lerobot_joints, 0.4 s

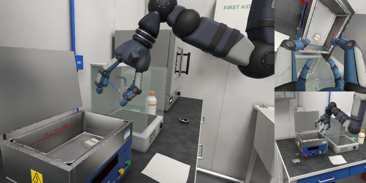R joints -30 -5 128 -2 -95 38, 316 185 286, 40 23 -88, 91 -15 38, 80, tips 0 -48 147, 47 0 147, 0 48 146, -48 0 147. Torso joints 657. Base. Camera -4 495 382, 60 -78 -21, -78 -62 5
{"j1.pos": -30.2, "j2.pos": -4.8, "j3.pos": 127.5, "j4.pos": -1.5, "j5.pos": -95.0, "j6.pos": 37.8, "grip.pos": 53, "thumb_x.pos": 0.0, "thumb_y.pos": -47.8, "thumb_z.pos": 146.7, "index_x.pos": 47.5, "index_y.pos": 0.0, "index_z.pos": 146.8, "middle_x.pos": 0.0, "middle_y.pos": 48.1, "middle_z.pos": 146.5, "ring_x.pos": -48.2, "ring_y.pos": 0.0, "ring_z.pos": 146.6, "t1.pos": 656.7, "forward.pos": 0.0, "left.pos": 0.0, "turn_left.pos": 0.0}

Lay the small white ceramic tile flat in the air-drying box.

{"j1.pos": -30.8, "j2.pos": 10.9, "j3.pos": 101.7, "j4.pos": 0.4, "j5.pos": -98.8, "j6.pos": 36.6, "grip.pos": 53, "thumb_x.pos": 0.0, "thumb_y.pos": -47.9, "thumb_z.pos": 147.0, "index_x.pos": 47.6, "index_y.pos": 0.0, "index_z.pos": 146.9, "middle_x.pos": 0.0, "middle_y.pos": 47.6, "middle_z.pos": 146.9, "ring_x.pos": -47.6, "ring_y.pos": 0.0, "ring_z.pos": 146.9, "t1.pos": 656.7, "forward.pos": 0.0, "left.pos": 0.2, "turn_left.pos": 0.0}
